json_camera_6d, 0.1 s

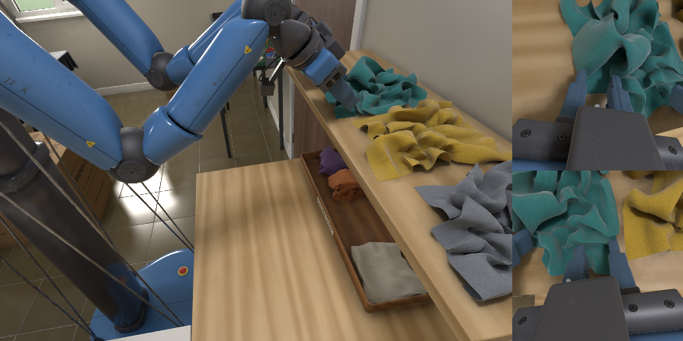R 173 -143 539, 70 42 57, 24 62 -75, 28. L 189 -219 632, 74 59 31, -20 65 -73, 28. Base. Camera 668, -8 -76 -65
{"right": {"position": [0.173, -0.143, 0.539], "rotation": [0.669, -0.664, -0.334, 0.239, 0.618, -0.749], "gripper": 0.028}, "left": {"position": [0.189, -0.219, 0.632], "rotation": [0.637, -0.482, -0.601, -0.203, 0.648, -0.734], "gripper": 0.028}, "base": [0.000, 0.000, 0.000]}

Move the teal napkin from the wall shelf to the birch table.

{"right": {"position": [0.176, -0.138, 0.544], "rotation": [0.673, -0.658, -0.339, 0.228, 0.620, -0.750], "gripper": 0.028}, "left": {"position": [0.193, -0.215, 0.635], "rotation": [0.635, -0.484, -0.602, -0.203, 0.648, -0.734], "gripper": 0.028}, "base": [0.000, 0.000, 0.000]}
